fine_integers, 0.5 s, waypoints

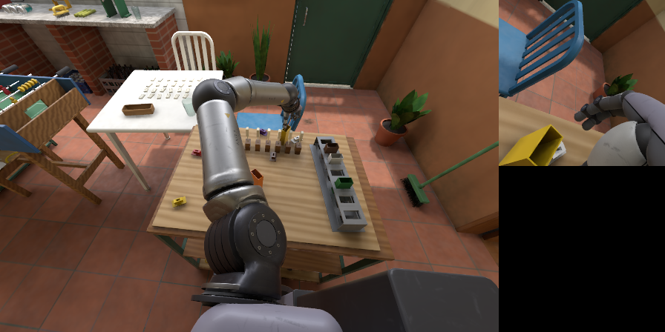R -57 -720 916, -1 0 -100, -53 -85 0, 57, tips 12 4 105, 20 74 106, 6 74 105, -8 34 55. Base. Head -85 52. Camera 56 -78 1420, 5 -61 -79, -100 -9 0
-5744,-71973,91564,-30185,8683,114,5697,1209,427,10464,2029,7379,10577,558,7387,10533,-844,3384,5544,0,0,0,-14841,9074

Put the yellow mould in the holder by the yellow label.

-5125,-72399,87979,-30357,8015,1,5756,1216,365,10466,2027,7399,10576,555,7407,10535,-852,3375,5483,-3,3,0,-14836,9074
